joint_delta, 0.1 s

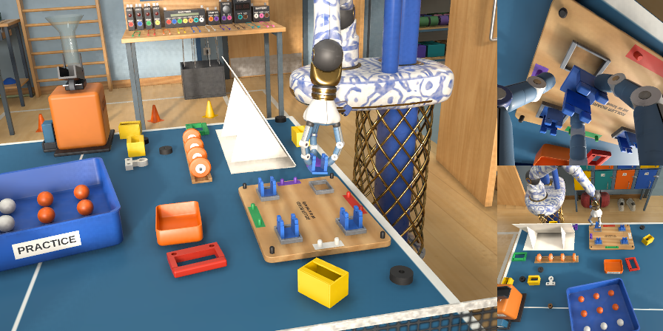R joints -64 51 6 91 -17 32 -7, 276 503 99, 12 9 -99, 1 100 10, 46, tips 0 -39 147, 25 12 149, -25 11 149. Torso joints 591. Base. Camera 620 1656 566, -13 -92 -37, -99 16 -5

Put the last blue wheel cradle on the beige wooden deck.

R489523493502491471508485t500499500i488499497m511499497 B500500500
